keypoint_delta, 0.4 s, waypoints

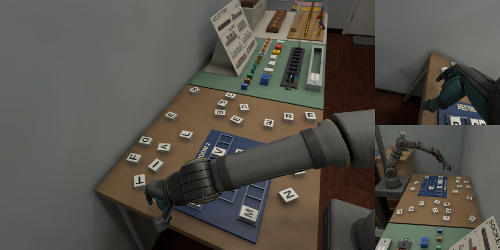R -103 498 274, -14 98 -12, -65 0 76, 37, tips 13 4 105, 13 71 105, 5 37 63. Base. Camera 556, -4 65 76, 100 6 0

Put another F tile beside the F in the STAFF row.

R491514606390474506451474517t500507500i500496500m500500500 B500500500
